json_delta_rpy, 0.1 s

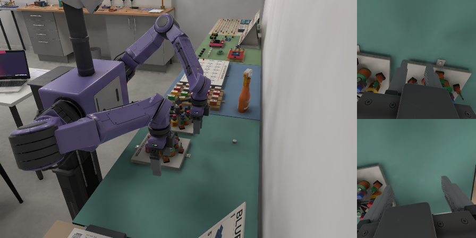R 401 -173 146, 2 0 -100, 0 -100 0, 94. L 464 129 98, -1 -1 -100, 0 -100 1, 35. Base. Camera 638 -798 732, -23 82 -53, 96 27 -1

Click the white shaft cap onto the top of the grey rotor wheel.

{"left": {"position": {"x": 22.6, "y": 9.1, "z": -5.0}}}
